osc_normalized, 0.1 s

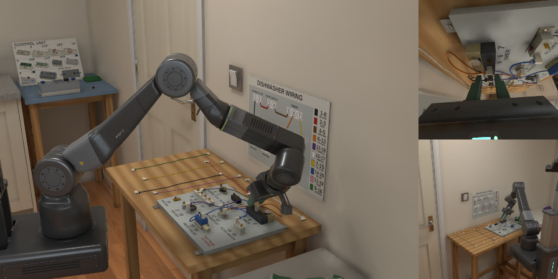R 612 -71 64, -17 66 -73, -96 -28 -2, 26. Base. Camera 215 -1306 723, 19 92 -34, 98 -21 -1

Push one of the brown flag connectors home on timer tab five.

[-0.004, 0.005, 0.001, -0.016, -0.006, 0.000, 0.42, 0.000, 0.000, 0.000]
